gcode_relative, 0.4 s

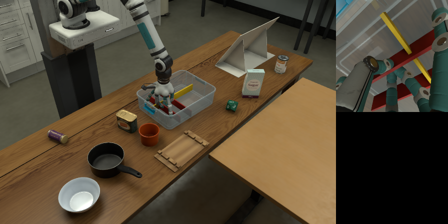R 609 110 50, 0 0 -100, 7 100 0, 3, tips 0 -9 146, 92 -30 144, 5 7 147, -6 8 147, -90 -29 145. Base. Camera 1462 -750 1011, -53 56 -64, 72 70 1

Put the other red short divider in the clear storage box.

G91 G1 X-0.2 Y0.1 Z-7.4 A0.0 B0.0 C0.0 S0.0
M100 (thumb) 2.0 -12.9 8.9
M100 (middle) 10.9 12.2 11.2
M100 (ring) -7.9 7.3 6.2
